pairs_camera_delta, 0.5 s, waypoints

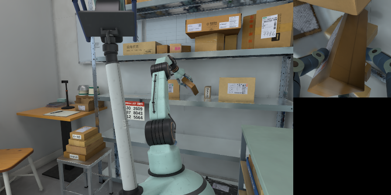R 330 -128 1463, 68 57 46, 67 -74 -7, 55, tips 0 -31 151, 31 21 150, -31 21 150. Base. Camera 1169, -2 -99 -15

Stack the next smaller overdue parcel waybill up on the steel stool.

position x=-96 y=+12 z=-50 rotation rx=-29.8 ry=+0.3 rz=-18.1 grip=-15 thumb thumb_x=+0 thumb_y=+15 thumb_z=-4 index index_x=-6 index_y=-11 index_z=-2 middle middle_x=+5 middle_y=-9 middle_z=-1
